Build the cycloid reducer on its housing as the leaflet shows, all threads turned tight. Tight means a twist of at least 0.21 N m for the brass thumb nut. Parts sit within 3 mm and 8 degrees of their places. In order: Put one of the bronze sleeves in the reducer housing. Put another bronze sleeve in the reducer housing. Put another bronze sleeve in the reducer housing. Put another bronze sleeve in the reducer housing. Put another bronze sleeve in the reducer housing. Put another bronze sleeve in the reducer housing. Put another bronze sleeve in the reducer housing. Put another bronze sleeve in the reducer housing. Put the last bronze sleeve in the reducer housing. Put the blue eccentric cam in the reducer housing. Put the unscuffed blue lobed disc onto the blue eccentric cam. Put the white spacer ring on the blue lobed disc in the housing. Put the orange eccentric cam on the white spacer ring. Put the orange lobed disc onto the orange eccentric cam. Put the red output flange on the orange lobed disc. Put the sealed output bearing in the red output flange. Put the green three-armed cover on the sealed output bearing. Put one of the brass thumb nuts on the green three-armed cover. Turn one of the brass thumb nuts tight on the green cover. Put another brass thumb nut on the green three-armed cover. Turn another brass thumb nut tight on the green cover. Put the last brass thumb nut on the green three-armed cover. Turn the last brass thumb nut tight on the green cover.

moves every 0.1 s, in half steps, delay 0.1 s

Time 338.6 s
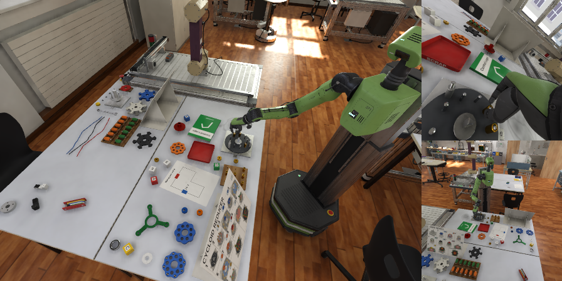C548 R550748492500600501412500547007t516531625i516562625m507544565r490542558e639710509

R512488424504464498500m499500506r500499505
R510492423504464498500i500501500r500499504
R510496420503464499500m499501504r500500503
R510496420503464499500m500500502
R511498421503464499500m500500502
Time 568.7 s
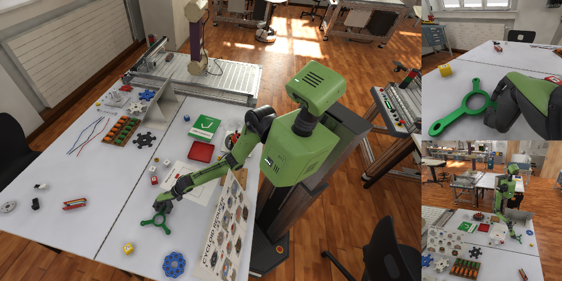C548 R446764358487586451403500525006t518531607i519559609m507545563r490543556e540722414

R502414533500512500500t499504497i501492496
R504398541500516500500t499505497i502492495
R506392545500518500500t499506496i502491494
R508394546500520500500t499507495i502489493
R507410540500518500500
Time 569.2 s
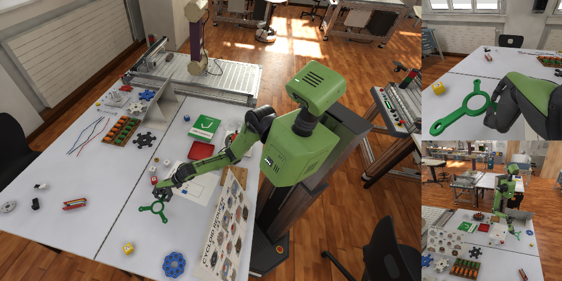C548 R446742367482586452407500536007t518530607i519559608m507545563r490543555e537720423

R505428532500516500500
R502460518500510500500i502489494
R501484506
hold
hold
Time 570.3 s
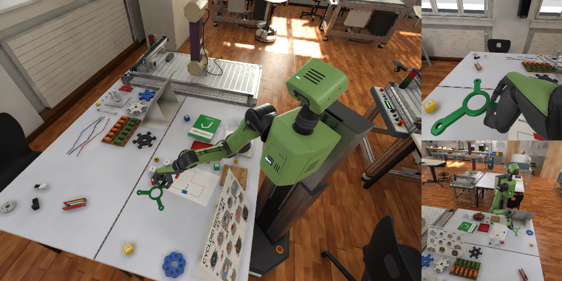C548 R447724374476586455411500546006t518531608i519559608m507545563r490543555e532714429

R500442500e495452497
R500446500e497454498
R500452500e500456500
R500456500e500456500
R500456500e500456500
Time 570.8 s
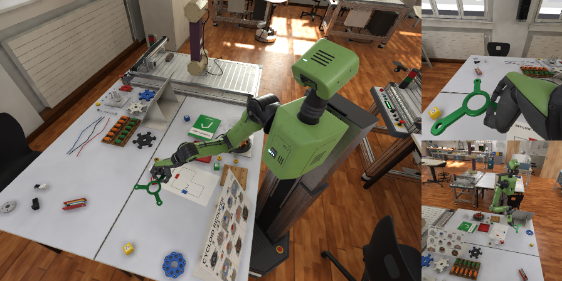C548 R447711374476586455411499546006t518531608i519559608m507545563r490543555e531702429

R503456499e500456500
R503454499e500456500
R500454500e500456500
R500452500e500454500
R500452500e500454500
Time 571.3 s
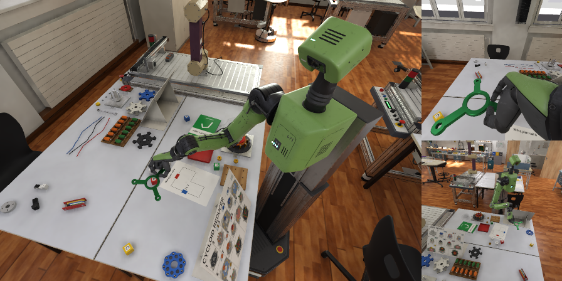C548 R447699374476586455411500546006t518531608i519559608m507545563r490543555e531691429

R500454500e500454500
R500454500e500454500
R502452501e500454500
R502456501e502454501
R500466500e506456502
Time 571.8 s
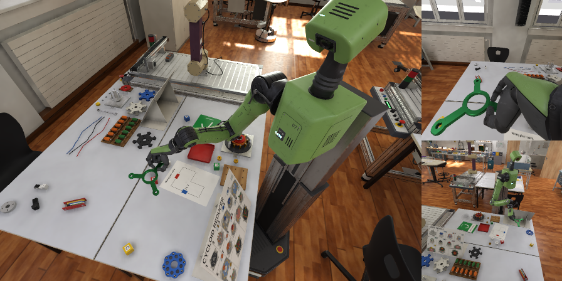C548 R447687374476586455411500546006t518531608i519559608m507545563r490543555e531678429

R500480500t498507494e504472501
hold
hold
hold
hold
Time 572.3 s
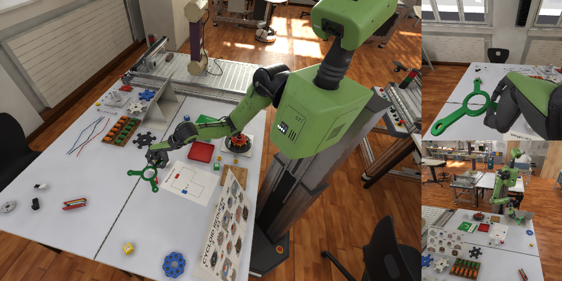C548 R447683374477586455411500546006t518531608i519559608m507545563r490543555e532673429

hold
B499500502
B492500507
B482500517
B469499529
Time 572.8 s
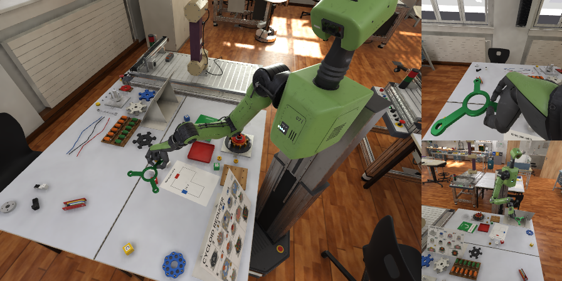C548 R448683373477586455411500545006t518531608i519559608m507545563r490543555e533673429

R509494501 B458498540
B448498548
R504496501 B441497554
R502498501 B436496560
B432496564
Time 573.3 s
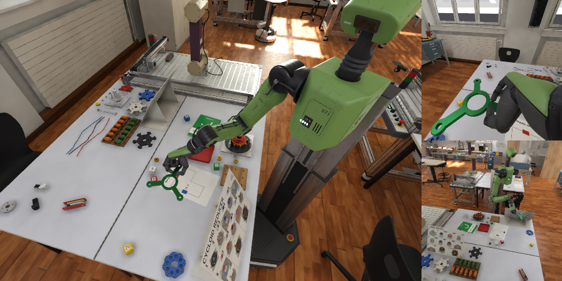C548 R472682364485586451404500530006t518531608i519559608m507545563r490543555e544673432

B431496563
B431496563
B435496561
B440497556
B448497548
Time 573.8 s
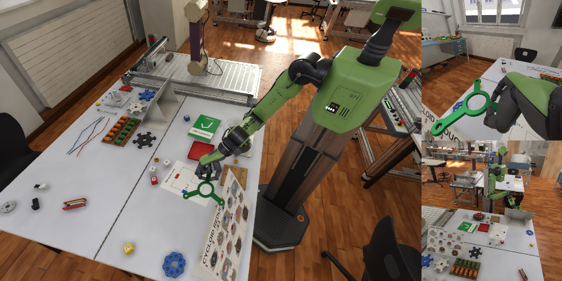C548 R506682358496586449400500507006t518531608i519559608m507545563r490543555e561673440

B456498540
B467499530
B479499518
B491499508
R497502498 B494499502
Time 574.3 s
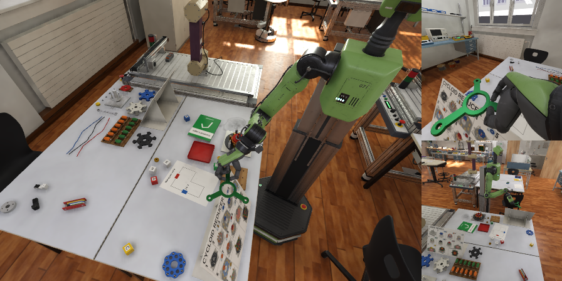C548 R524682358502586449400500496006t518531608i519559608m507545563r490543555e570673447

B488499501
Rt498508493i502490495 B477499502
R506494506 B467499502
B458499501
B450500501
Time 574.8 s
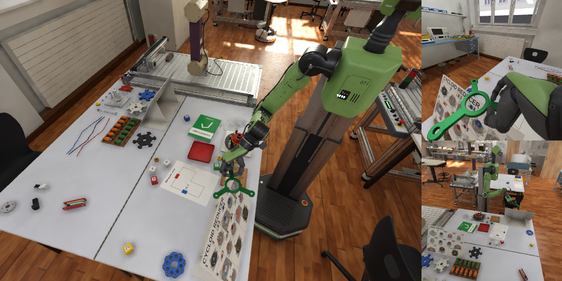C548 R529682365502586449400500495006t518531607i520559609m507545563r490543555e574673454

B443500501
B437500503
B433500505
B429500505
B427500505
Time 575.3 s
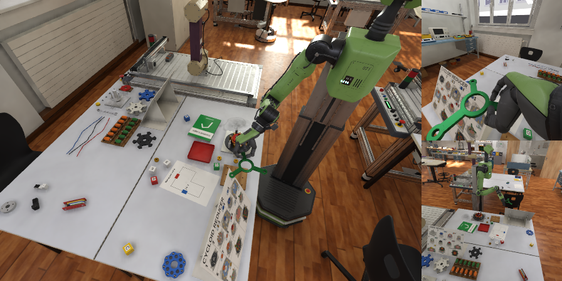C548 R546682391503586449400500493006t517532607i520559609m507545563r490543556e588673479

B427500505
B428500506
B430500506
B434500506
Rt499506494i500488493 B440500505
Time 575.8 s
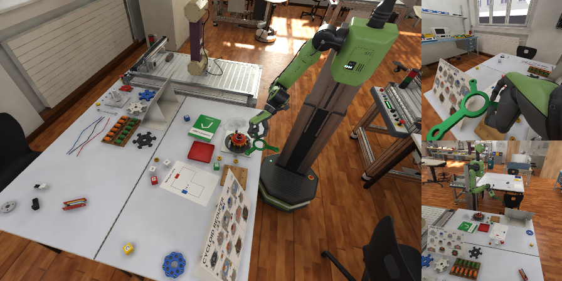C548 R565682421504586449400500492006t517532607i520559609m507545563r490543556e606673510

B446500505
B454500505
B462500504
B471500503
B481500502
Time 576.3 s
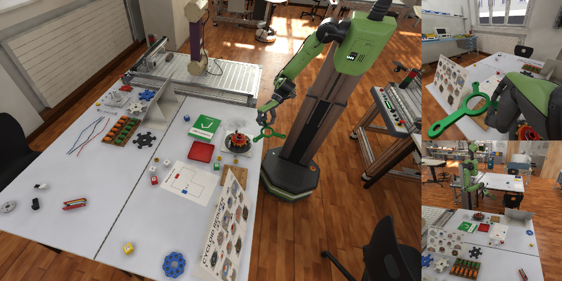C548 R577682441505586449400500490006t517532607i518560610m507545563r490543555e618673532

B491500501
hold
hold
hold
hold
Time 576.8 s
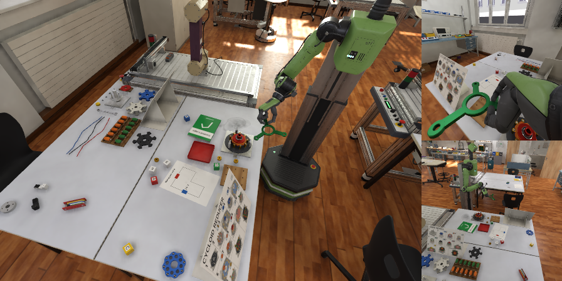C548 R579682444505586449401500490006t517532606i518560610m507545563r490543555e620673537

R503498502
hold
Rt499505496i503488492
hold
hold
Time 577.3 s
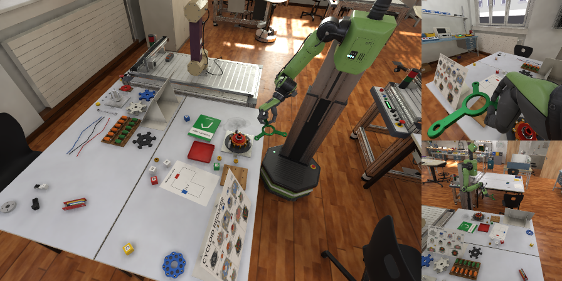C548 R579682444505586449401500490006t518532607i518560610m507545563r490543555e620673537

Ri502487491
R498504506
R491520521500504500500
R483540537498506499500t499506495i500489493
R473560554497508501500
